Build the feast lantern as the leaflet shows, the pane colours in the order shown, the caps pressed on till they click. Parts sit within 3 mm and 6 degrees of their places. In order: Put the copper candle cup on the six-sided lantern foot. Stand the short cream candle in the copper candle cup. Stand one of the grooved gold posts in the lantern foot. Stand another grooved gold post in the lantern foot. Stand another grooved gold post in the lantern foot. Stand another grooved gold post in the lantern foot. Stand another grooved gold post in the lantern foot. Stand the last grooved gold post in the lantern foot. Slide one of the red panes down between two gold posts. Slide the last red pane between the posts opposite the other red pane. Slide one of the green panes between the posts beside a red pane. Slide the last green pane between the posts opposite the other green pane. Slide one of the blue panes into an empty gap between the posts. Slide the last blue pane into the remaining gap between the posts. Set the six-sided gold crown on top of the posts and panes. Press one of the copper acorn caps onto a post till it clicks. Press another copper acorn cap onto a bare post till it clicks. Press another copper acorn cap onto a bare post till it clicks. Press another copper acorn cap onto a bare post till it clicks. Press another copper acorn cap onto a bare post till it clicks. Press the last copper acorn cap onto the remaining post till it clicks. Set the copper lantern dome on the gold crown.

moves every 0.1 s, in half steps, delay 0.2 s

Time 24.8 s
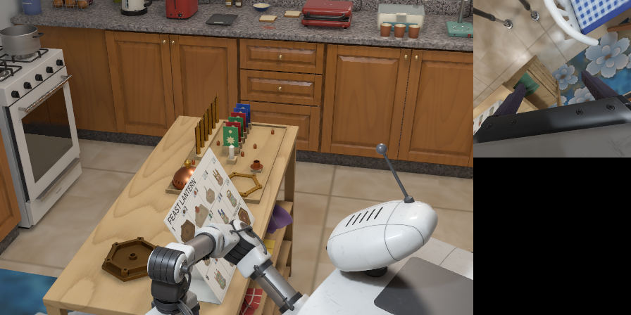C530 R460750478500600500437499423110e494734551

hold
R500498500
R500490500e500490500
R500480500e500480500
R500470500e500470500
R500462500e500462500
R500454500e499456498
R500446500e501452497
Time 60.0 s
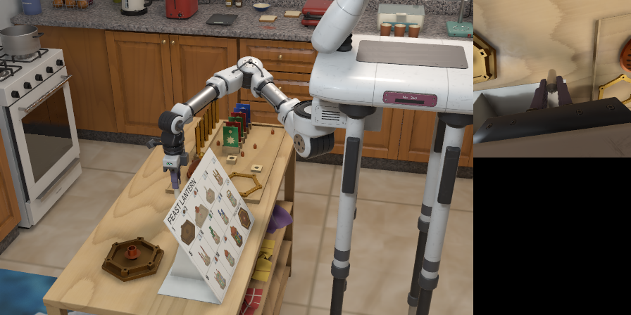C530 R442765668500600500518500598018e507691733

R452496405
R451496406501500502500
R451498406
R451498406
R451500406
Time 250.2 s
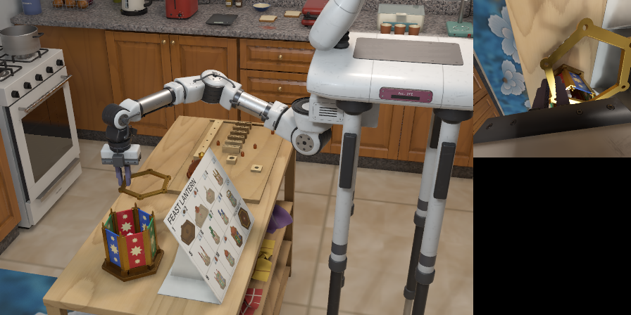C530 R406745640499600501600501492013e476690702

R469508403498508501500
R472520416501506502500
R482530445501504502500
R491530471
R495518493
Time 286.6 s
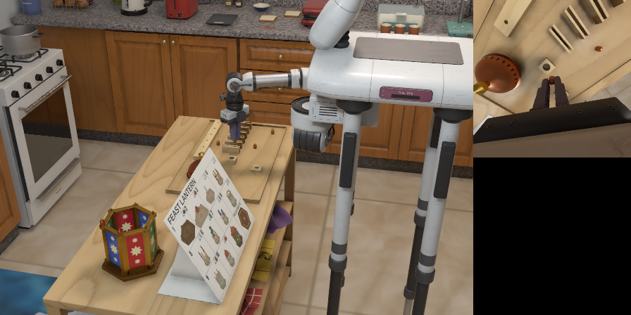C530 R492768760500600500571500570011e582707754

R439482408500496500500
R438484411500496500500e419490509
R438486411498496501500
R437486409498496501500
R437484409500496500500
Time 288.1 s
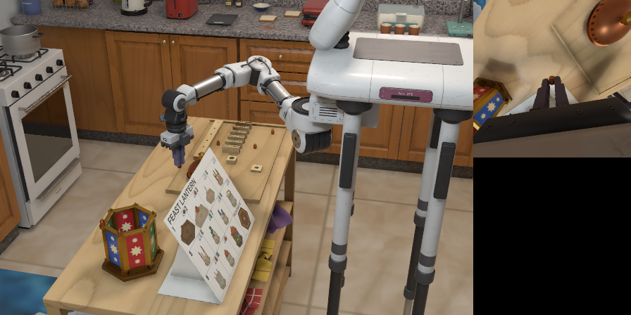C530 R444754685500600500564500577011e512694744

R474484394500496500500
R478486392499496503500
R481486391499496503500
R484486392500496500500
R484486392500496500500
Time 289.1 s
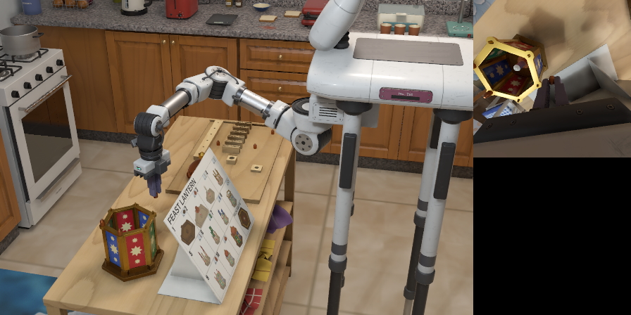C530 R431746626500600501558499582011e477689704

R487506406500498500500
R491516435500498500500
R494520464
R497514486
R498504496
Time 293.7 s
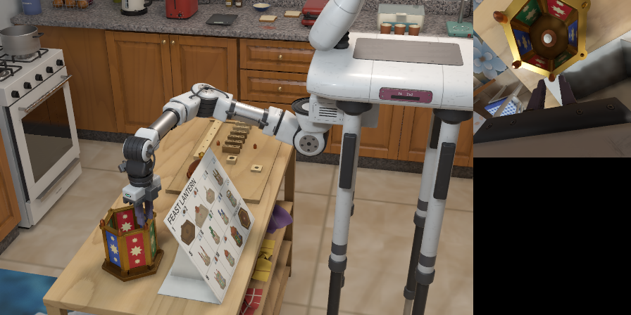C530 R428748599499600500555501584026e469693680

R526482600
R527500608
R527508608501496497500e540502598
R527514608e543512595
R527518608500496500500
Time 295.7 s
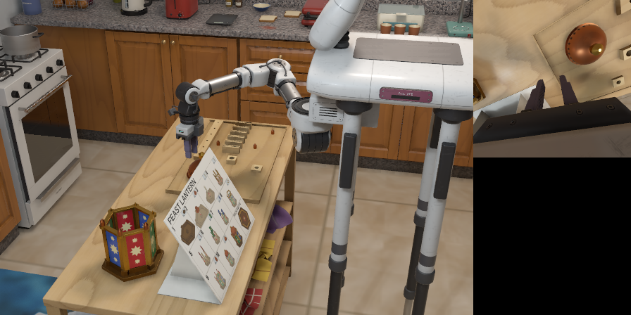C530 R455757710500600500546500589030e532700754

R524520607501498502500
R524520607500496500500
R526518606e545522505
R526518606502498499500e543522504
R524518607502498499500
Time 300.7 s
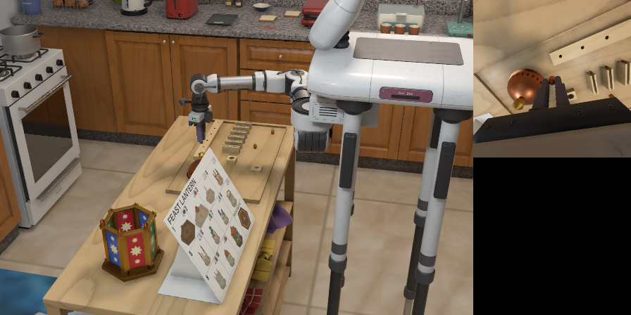C530 R459770760499600500539500592013e551712759

R456480403
R457480405
R458480403
R458480403500500500500e432494482
R458480403
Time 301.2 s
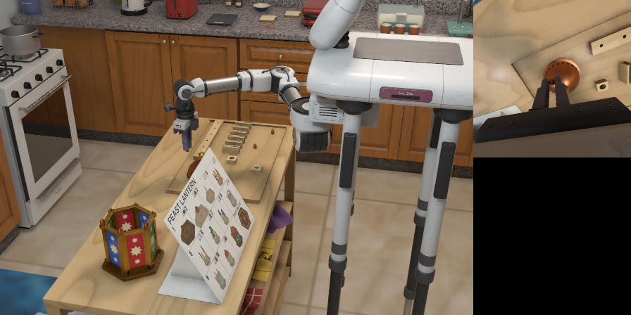C530 R447765733499600500539500592013e537708757

R456480403
R457480405
R458480403
R458480403
R456480403
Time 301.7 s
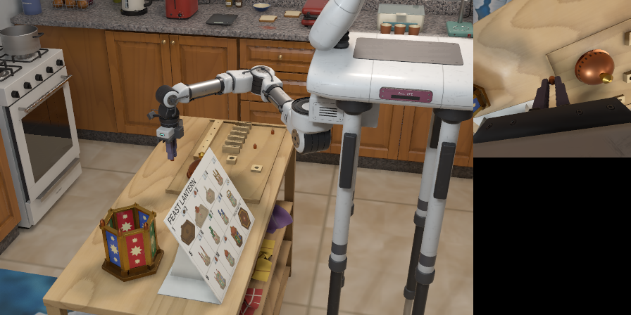C530 R436759707500600500539500592013e518705750

R456480403
R457480405
R457482405
R458482403
R458480403
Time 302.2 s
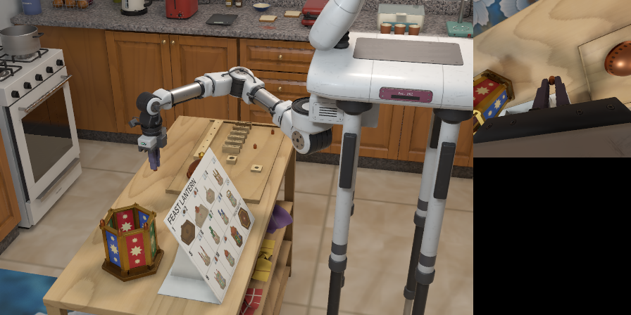C530 R424754681499600500539500592013e498701737

R456480403
R456480403
R456480403
R456482403e448500409
R455484402e452504403
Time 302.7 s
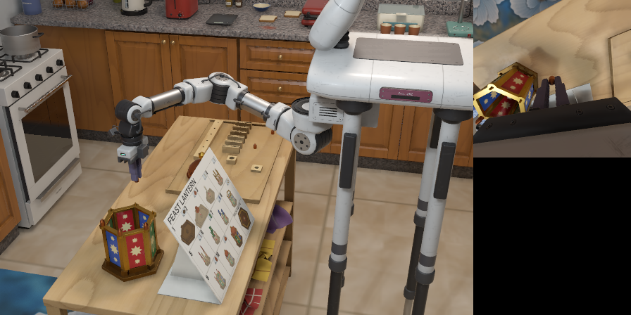C530 R412748654500600500539500592013e481698717

R455488402501500502500
R458494407
R464502417
R474512442
R485518467
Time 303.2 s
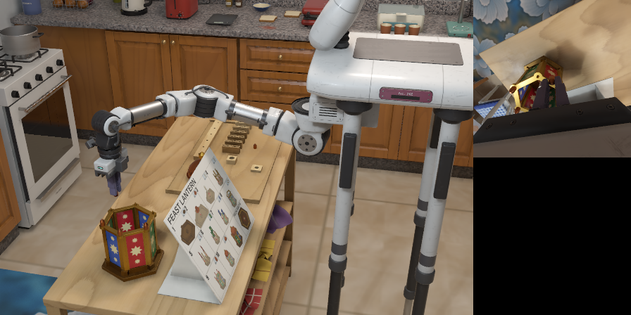C530 R401745628500600500539500592013e469698690

R493514488
hold
hold
hold
hold
hold
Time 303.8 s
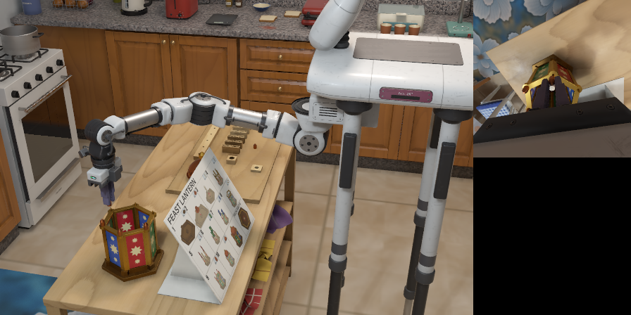C530 R398748622499600500539501592013e467700681

hold
R501508502
R503514503
R503516503
R501516502
R500518500
R500520500
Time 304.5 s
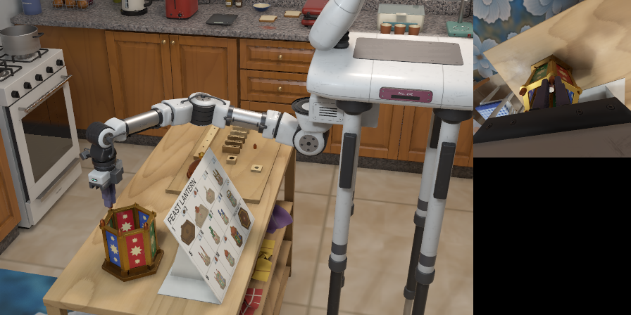C530 R398751623499600500539500592013e467701682

R500520500
R500522500
R500524500
hold
hold
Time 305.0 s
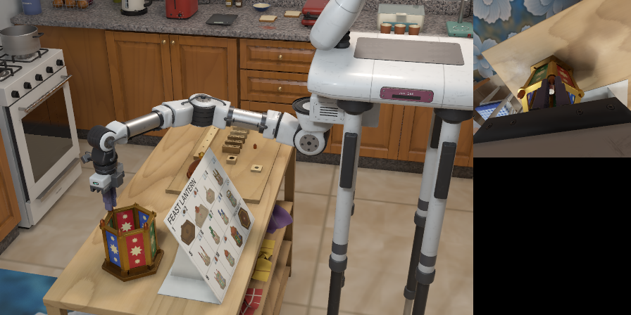C530 R399753622498600500539501592013e467703683

R498514501
R498508501
R499500503
R499494503
R501492502
hold
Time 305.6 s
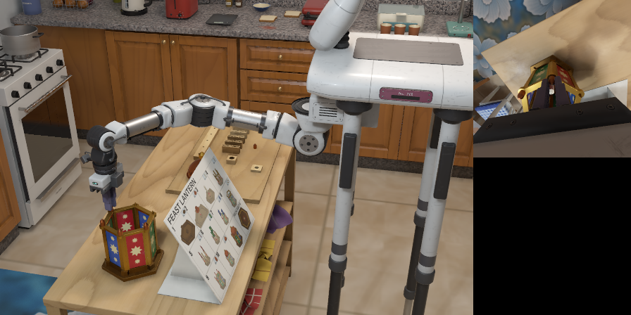C530 R398753622499600500539501592013e467702683

R500496500
hold
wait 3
R500502500
R500506500500500500513
R500506500
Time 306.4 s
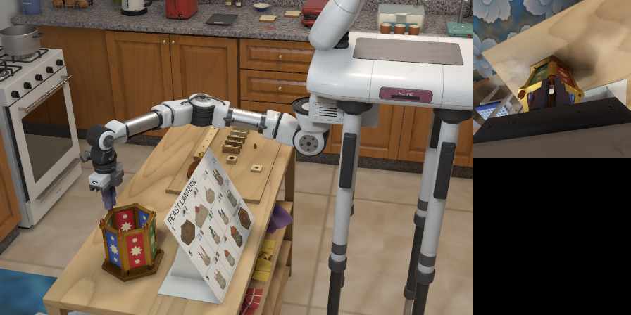C530 R398752622499600500539501592013e467702682

hold
hold
hold
hold
hold
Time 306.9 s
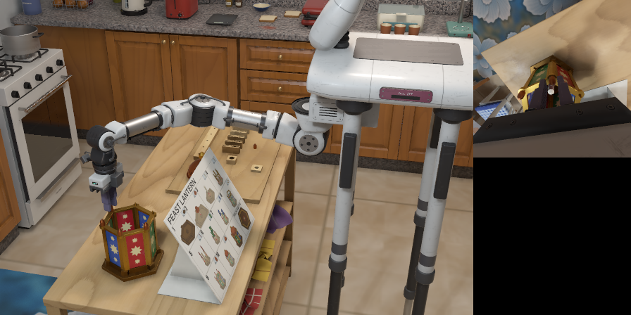C530 R398753622499600500539501592026e467702683

hold
R500486500
R503468503
R515452520
R530446542500500500504
R545462568
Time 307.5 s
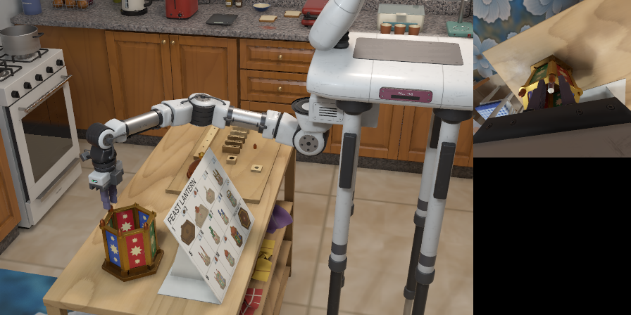C530 R399750623499600500539501592026e467701682

R557484582
R560502590
R562512589
R562518589
R562522589
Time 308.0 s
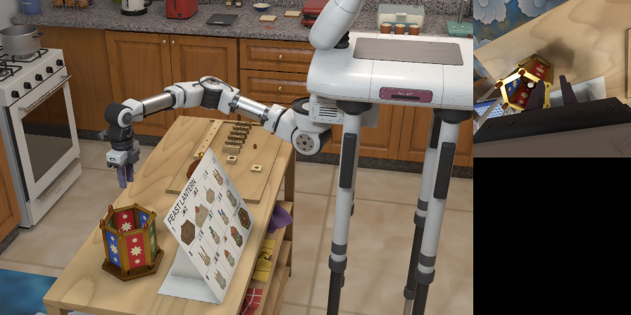C530 R411743640498600500539501592030e475695704

R562524589e559514586
R562524589e564518582
R562524587
R562524587
R562524587
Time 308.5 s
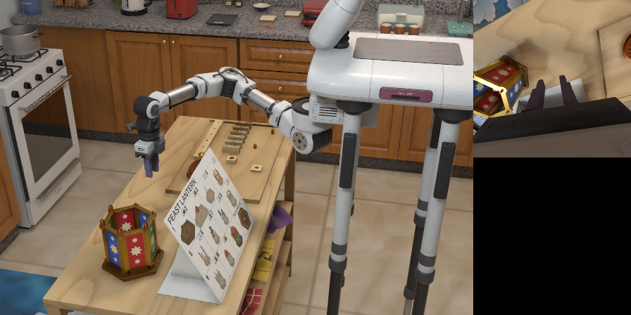C530 R427748664498600500539501592030e491697729

R562524587
R562522587
R560522588
R559522586
R561524585
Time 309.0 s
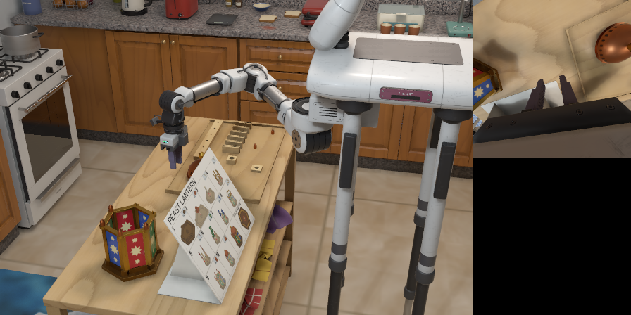C530 R444755688499600500539501592030e513701747

R561524585e595524532
R559522586e595528526
R559522586e596522519
R560522588
R562522587
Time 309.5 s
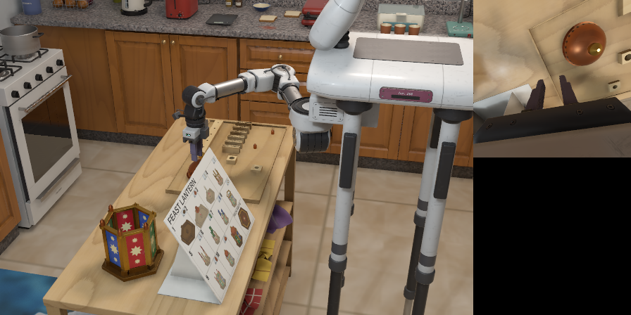C530 R460761711499600500539501592030e539707757

R561522585
R559524586
R559524586
R559522586
R559522586
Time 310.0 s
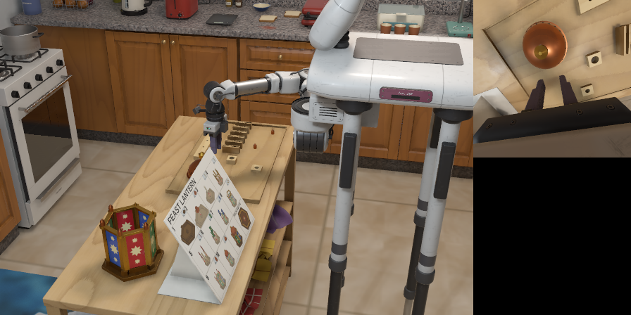C530 R477767735499600500539500592030e565711758

R560524588
R558524589e558518483
R557522587e553520483
R559524586
R559528586
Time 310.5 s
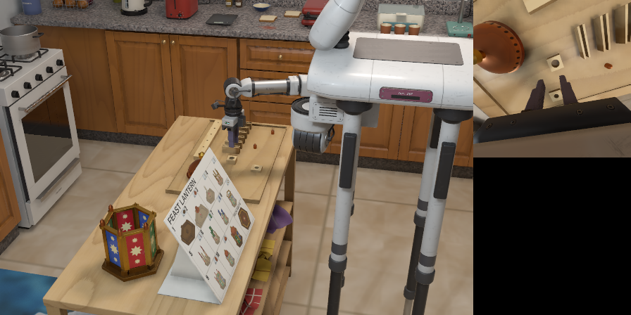C530 R493773759499600500539500592030e584716754

R558530584
R554534579
R546538570
R530536548
R517530526
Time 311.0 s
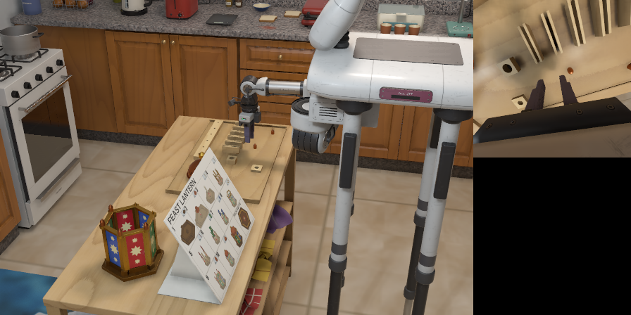C530 R509781781500600500539500592030e594720750

R506516510
hold
hold
hold
hold
hold
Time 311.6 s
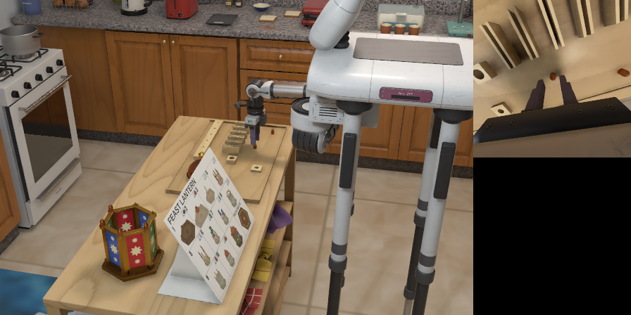C530 R514787789500600500539500592030e595723749

hold
R501510502
R503520501498500501500
R503522501
R501518502
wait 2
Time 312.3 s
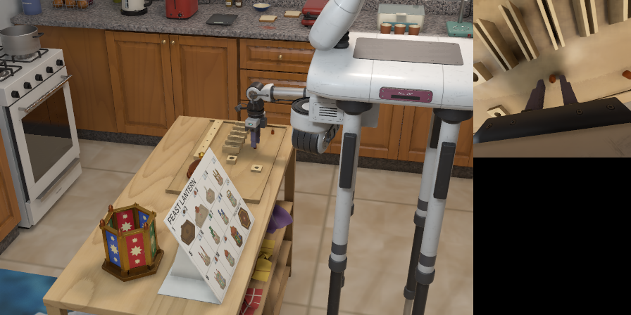C530 R514791789500600499539501592030e595725749

R500500500500500500470
hold
hold
hold
hold
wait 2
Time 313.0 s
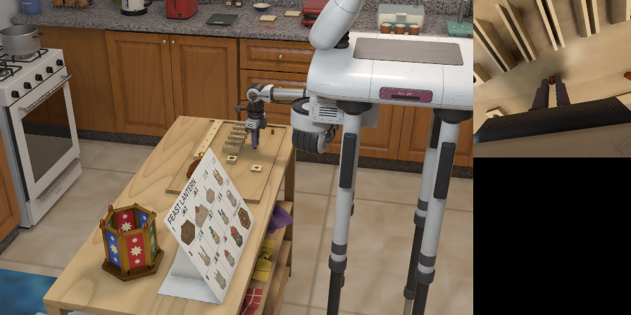C530 R514792789500600500539500592012e595725749

hold
R499484498
R496468495
R485448478
R469438456
R456442436e484480509
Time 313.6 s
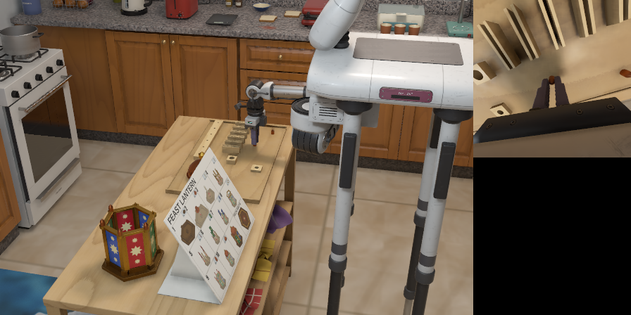C530 R513787788500600500539500592012e595723749

R447452424
R441462418
R439470415
R438476413500500500500
R438480413
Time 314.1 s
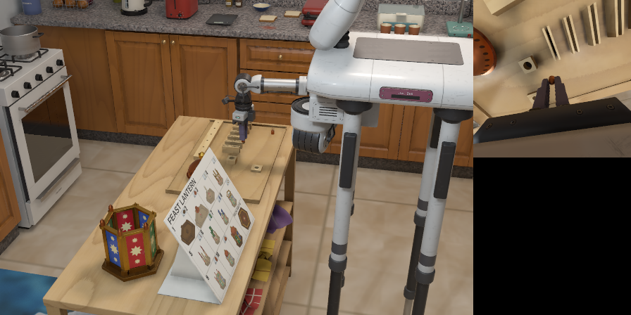C530 R500774769500600500539500592012e590717751

R438480413
R438480413
R437480414
R437480414
R437480414
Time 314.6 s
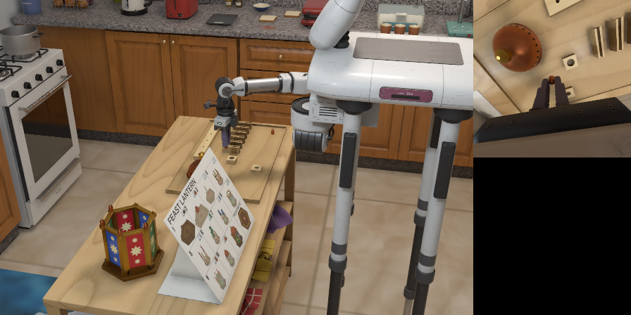C530 R483768745500600500539500592012e575713756

R438480413e406490504
R438480413
R437482414
R438480413
R440480412
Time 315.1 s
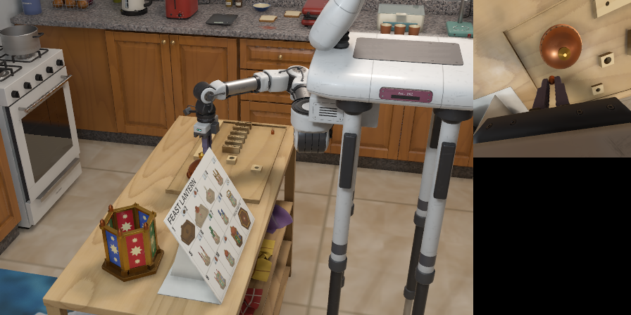C530 R465763722499600500539500592012e551709758

R442480411
R445480408500500500500
R449480406
R453480405e410488459
R457482401e415490455
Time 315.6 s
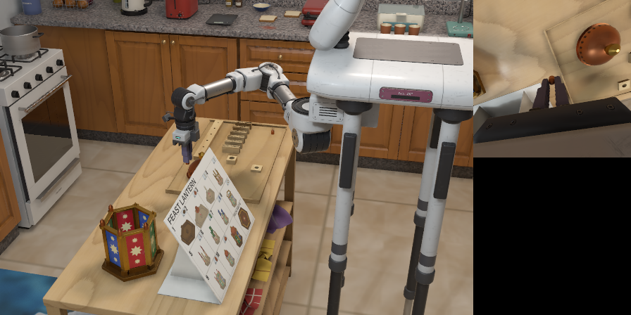C530 R450757697500600500539500592012e525703752

R463482398e419486449
R467480399e423484445
R469480398e426484440
R475480396e430484435
R479480396e435484431
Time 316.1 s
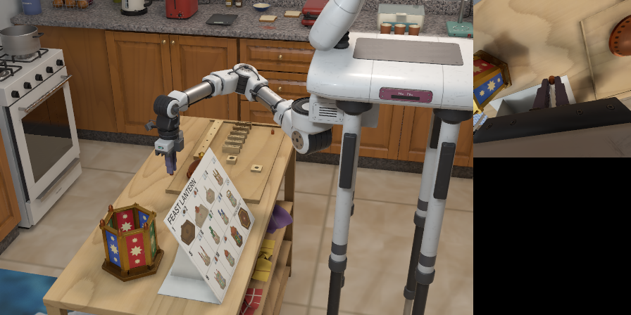C530 R439752670499600500539500592012e502699739

R481480395e438488428
R483482395
R484486392
R485488394
R484494398
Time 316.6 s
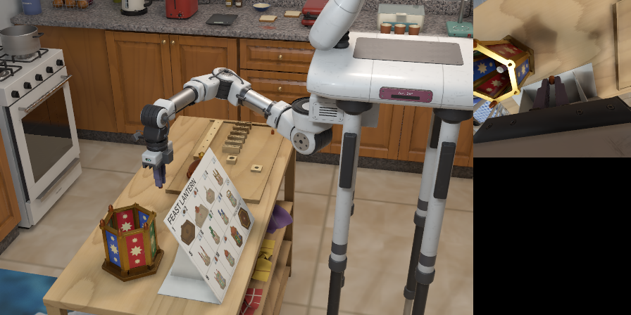C530 R434747641499600500539500592012e484695720

R485502409
R489512435
R494518464
R498514486
hold
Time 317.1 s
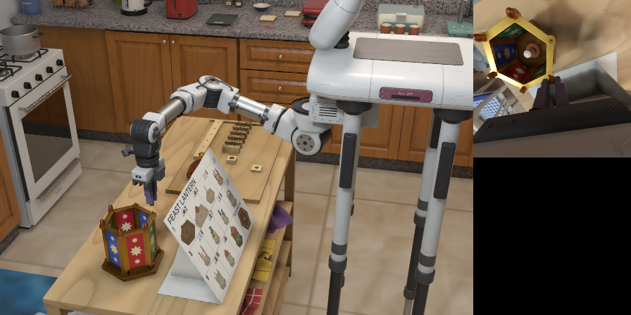C530 R430747618499600500539500592012e473694699

hold
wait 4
R502506499
R504512498502500499500
R504516498
R502516499
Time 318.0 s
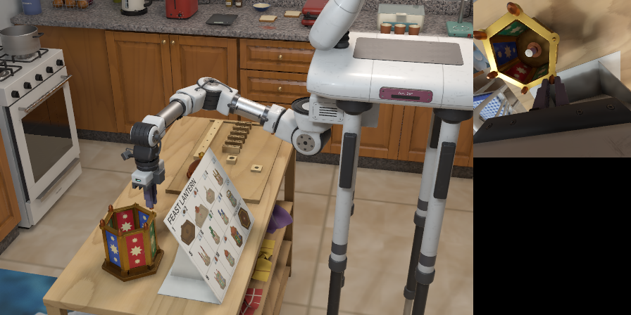C530 R430749617499600500539501592012e472695698

R500518500
R500518500
R500520500
R500522500
R500524500500500500500
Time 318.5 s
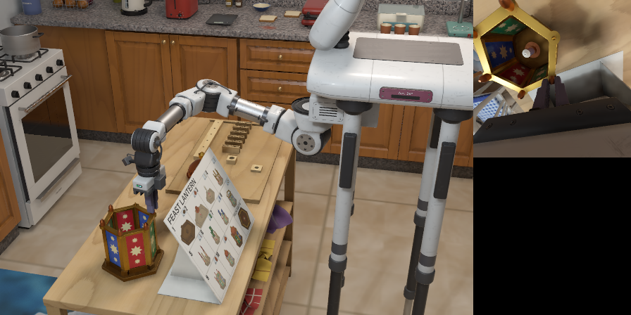C530 R430753617499600500539500592012e472696698

hold
R498522501
hold
R498520501
R498514501
R498508501
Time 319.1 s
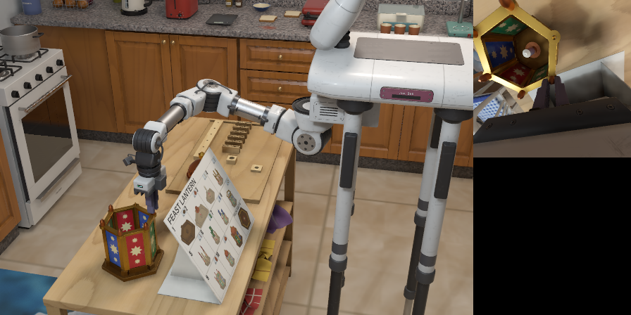C530 R431753617498600500539501592012e472697698

R498500501
R500494500
R500492500
hold
hold
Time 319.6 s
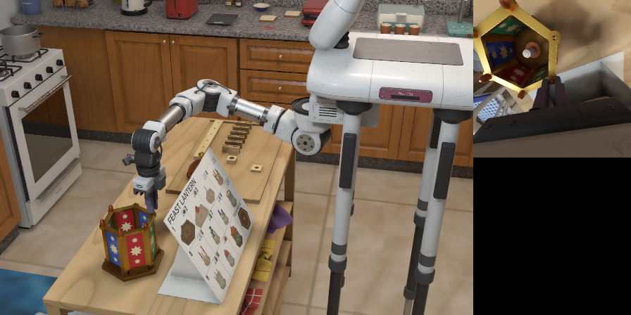C530 R430753617499600500539500592012e472696698

hold
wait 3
R500502500
R500506500500500500514
R500506500
hold
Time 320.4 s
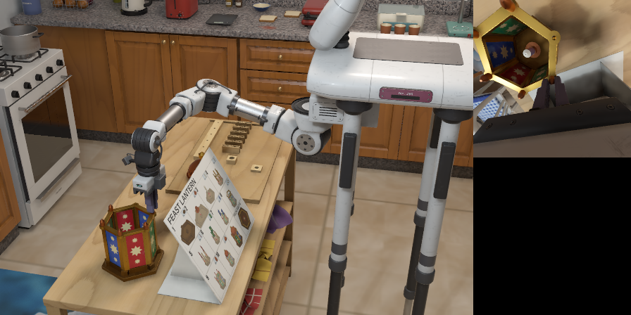C530 R430753617499600500539500592012e472696698

hold
hold
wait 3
R500486500
R502474504
R504474524
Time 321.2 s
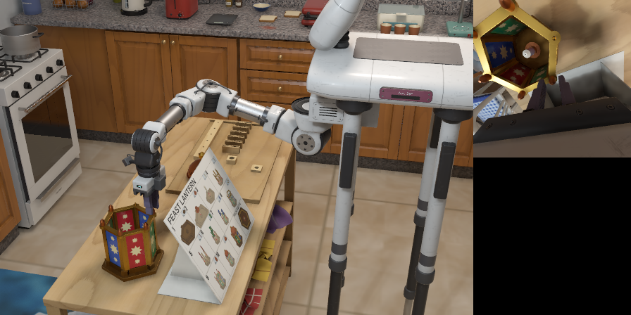C530 R430753617499600500539500592026e472696698

R508484551500500500504
R512496582
R515504606e543508588
R518510618e552514595
R517514621
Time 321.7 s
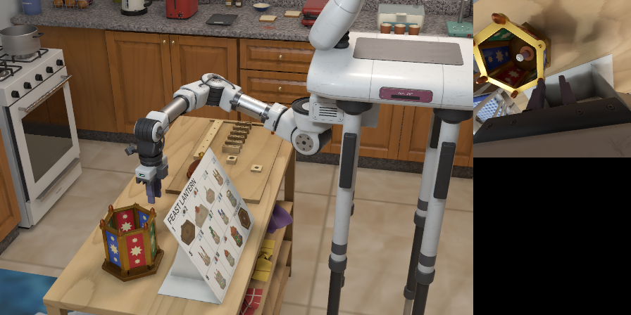C530 R432748627499600500539500592030e476694707

R517518621
R521520621
R525518619
R529518618
R535518617
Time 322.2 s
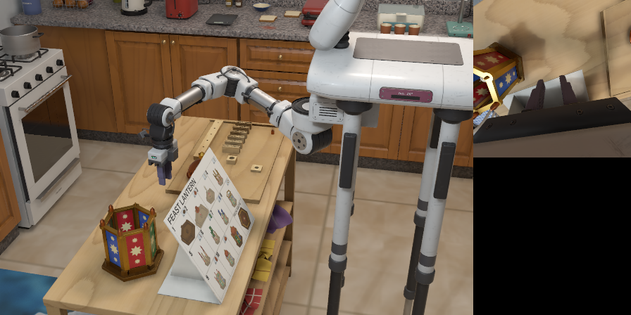C530 R437753660499600500539500592030e493697731

R541518615
R544518614e597524558
R550520611
R555520607
R560518605500500500500
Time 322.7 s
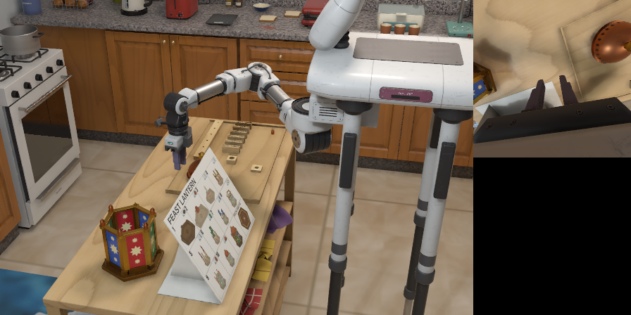C530 R447757692499600500539500592030e517702749

R566518603
R568518602
R569518599
R571518599
R569520599
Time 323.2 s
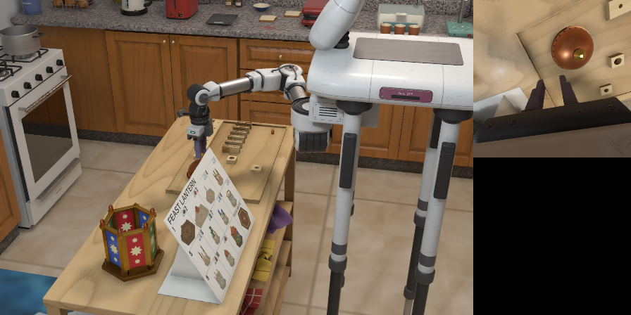C530 R464763720499600500539501592030e547707758

R569520601e594524492
R569518599
R569518599
R569518601
R569520601
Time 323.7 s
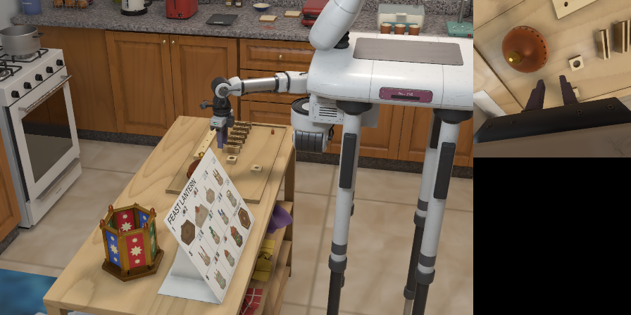C530 R483768747499600500539500592030e574712757

R569520601
R569518599
R569518599
R569518601
R569520601
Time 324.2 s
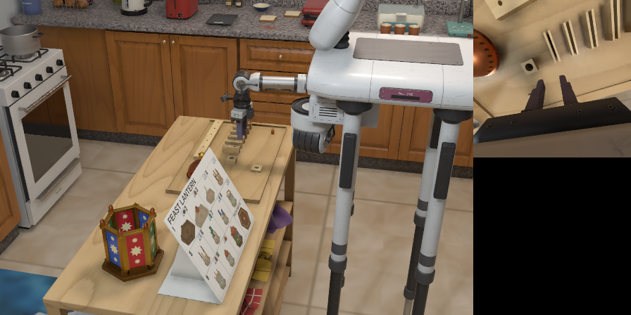C530 R502773775499600500539500592030e590715751

R569520601
R569522601
R566526598
R561532592
R554534579
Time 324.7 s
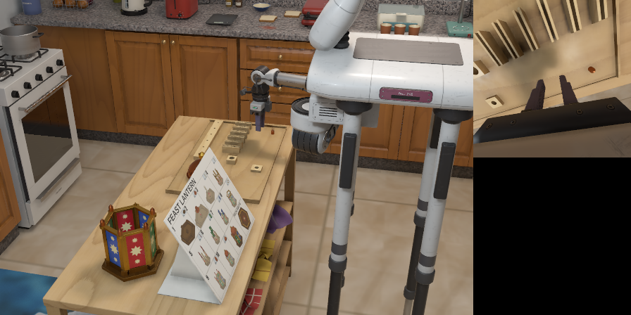C530 R521778802500600500539500592030e595718749

R537534554
R518530529
R505516511
R499506503
R498500501500500500500
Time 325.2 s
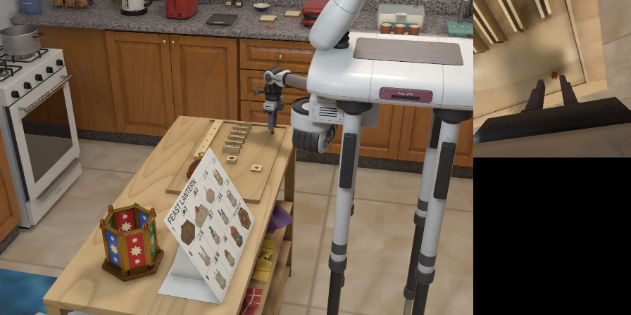C530 R534787820500600500539500592030e592722750

hold
hold
R499500498
hold
hold
